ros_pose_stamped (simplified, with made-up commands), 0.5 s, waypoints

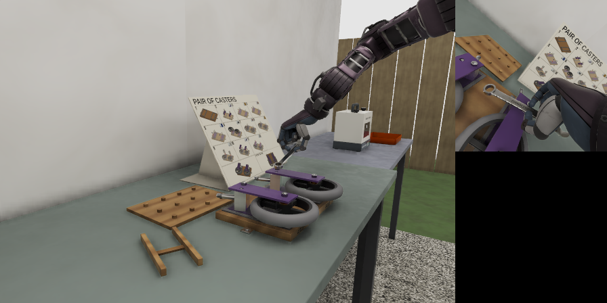R 366 -317 133, 2 5 -100, 87 -49 -1, 4, tips 14 26 91, 15 47 92, 5 38 52, -9 35 47, -18 35 43. Base. Camera 428 514 307, 13 -97 -21, -99 -13 1
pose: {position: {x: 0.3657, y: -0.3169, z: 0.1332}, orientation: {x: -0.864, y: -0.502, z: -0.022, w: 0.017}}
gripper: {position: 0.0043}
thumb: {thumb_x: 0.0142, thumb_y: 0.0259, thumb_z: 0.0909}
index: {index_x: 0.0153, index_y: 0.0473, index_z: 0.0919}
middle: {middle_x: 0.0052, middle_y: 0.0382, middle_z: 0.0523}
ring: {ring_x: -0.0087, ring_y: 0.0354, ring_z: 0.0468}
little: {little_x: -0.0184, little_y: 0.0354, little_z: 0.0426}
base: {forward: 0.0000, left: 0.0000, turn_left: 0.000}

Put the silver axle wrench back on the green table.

pose: {position: {x: 0.4130, y: -0.3359, z: 0.1586}, orientation: {x: -0.872, y: -0.482, z: -0.059, w: 0.061}}
gripper: {position: 0.0000}
thumb: {thumb_x: 0.0146, thumb_y: 0.0339, thumb_z: 0.0875}
index: {index_x: 0.0164, index_y: 0.0403, index_z: 0.0877}
middle: {middle_x: 0.0052, middle_y: 0.0378, middle_z: 0.0527}
ring: {ring_x: -0.0084, ring_y: 0.0351, ring_z: 0.0470}
little: {little_x: -0.0180, little_y: 0.0349, little_z: 0.0430}
base: {forward: 0.0005, left: 0.0000, turn_left: 0.001}
